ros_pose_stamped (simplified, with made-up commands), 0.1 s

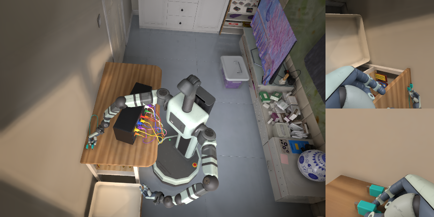R 625 -409 16, 51 55 -66, 73 -68 0, 3, tips 13 27 105, 13 48 106, 5 36 62, -8 34 55. L 557 135 187, -1 -98 18, -50 16 85, 15, tips 12 -20 105, 13 -59 106, 6 -37 62, -8 -34 55. Base. Camera 758 433 1658, -40 -37 -83, -74 67 5
right_pose: {position: {x: 0.6248, y: -0.4093, z: 0.0155}, orientation: {x: -0.837, y: -0.362, z: -0.377, w: 0.164}}
right_gripper: {position: 0.0031}
right_thumb: {thumb_x: 0.0127, thumb_y: 0.0266, thumb_z: 0.1047}
right_index: {index_x: 0.0133, index_y: 0.0482, index_z: 0.1055}
right_middle: {middle_x: 0.0052, middle_y: 0.0364, middle_z: 0.0619}
right_ring: {ring_x: -0.0081, ring_y: 0.0339, ring_z: 0.0554}
left_pose: {position: {x: 0.5567, y: 0.1354, z: 0.1867}, orientation: {x: 0.619, y: -0.167, z: 0.194, w: 0.742}}
left_gripper: {position: 0.0153}
left_thumb: {thumb_x: 0.0121, thumb_y: -0.0199, thumb_z: 0.1048}
left_index: {index_x: 0.0131, index_y: -0.0589, index_z: 0.1058}
left_middle: {middle_x: 0.0057, middle_y: -0.0367, middle_z: 0.0621}
left_ring: {ring_x: -0.0085, ring_y: -0.0337, ring_z: 0.0554}
base: {forward: 0.0000, left: 0.0000, turn_left: 0.000}

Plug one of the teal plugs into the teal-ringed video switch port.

right_pose: {position: {x: 0.6250, y: -0.4093, z: 0.0164}, orientation: {x: -0.837, y: -0.362, z: -0.377, w: 0.164}}
right_gripper: {position: 0.0005}
right_thumb: {thumb_x: 0.0147, thumb_y: 0.0408, thumb_z: 0.0989}
right_index: {index_x: 0.0161, index_y: 0.0350, index_z: 0.0994}
right_middle: {middle_x: 0.0052, middle_y: 0.0363, middle_z: 0.0595}
right_ring: {ring_x: -0.0081, ring_y: 0.0339, ring_z: 0.0524}
left_pose: {position: {x: 0.5568, y: 0.1355, z: 0.1867}, orientation: {x: 0.620, y: -0.167, z: 0.194, w: 0.742}}
left_gripper: {position: 0.0155}
left_thumb: {thumb_x: 0.0120, thumb_y: -0.0200, thumb_z: 0.1048}
left_middle: {middle_x: 0.0057, middle_y: -0.0368, middle_z: 0.0627}
left_ring: {ring_x: -0.0085, ring_y: -0.0337, ring_z: 0.0555}
